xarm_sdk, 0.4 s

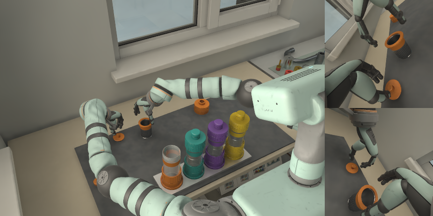R 646 131 108, 0 0 -100, 94 34 0, 72, tips 13 -3 105, 18 82 105, 3 82 105. L 683 239 60, 0 0 -100, -64 77 0, 29, tips 13 -19 104, 18 -60 105, 4 -60 105. Base. Camera -157 447 886, 68 -34 -65, -46 -89 -3
right.set_servo_cartesian([646.4, 130.6, 107.5, 179.9, 0.0, 110.0])
right.set_gripper_position(760)
right.move_thumb(12.8, -2.8, 104.9)
right.move_index(17.8, 81.9, 105.5)
right.move_middle(3.5, 81.9, 105.3)
left.set_servo_cartesian([682.8, 239.2, 59.8, -179.8, 0.0, -140.2])
left.set_gripper_position(302)
left.move_thumb(12.8, -18.6, 104.5)
left.move_index(17.6, -59.7, 105.0)
left.move_middle(3.6, -59.9, 105.2)
base.move(0.0, 0.0, 0.0)

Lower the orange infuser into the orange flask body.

right.set_servo_cartesian([647.1, 130.9, 86.5, 179.8, 0.0, 110.0])
right.set_gripper_position(684)
right.move_thumb(12.8, 0.2, 104.9)
right.move_index(17.8, 77.7, 105.5)
right.move_middle(3.5, 76.6, 105.3)
left.set_servo_cartesian([682.8, 239.2, 59.7, -179.8, 0.0, -140.2])
left.set_gripper_position(299)
left.move_thumb(12.9, -18.7, 104.1)
left.move_index(17.6, -60.0, 105.0)
left.move_middle(3.6, -59.4, 106.0)
